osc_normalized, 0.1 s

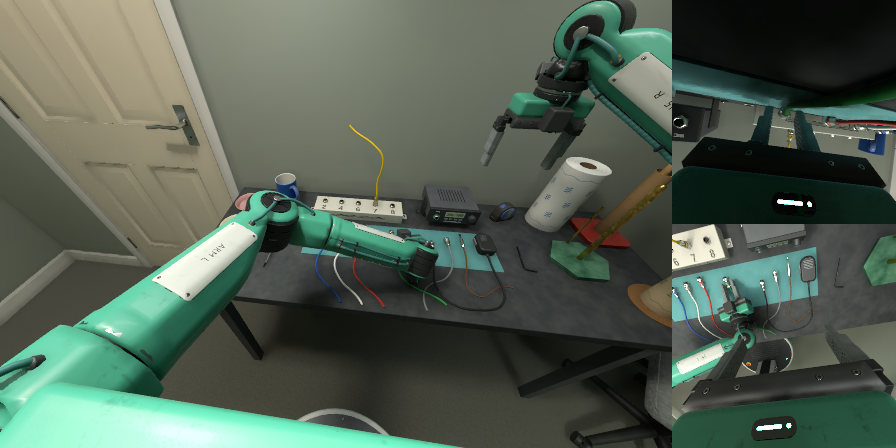R 621 -308 349, 0 0 -100, 0 -100 0, 110. L 695 -116 19, 85 18 -50, -21 98 0, 30. Camera 138 8 596, 71 9 -70, 12 -99 0

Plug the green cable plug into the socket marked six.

[0.000, 0.000, 0.000, 0.000, 0.000, 0.000, -1.00, 0.000, 0.000, 0.000, 0.000, 0.000, 0.000, 1.00]
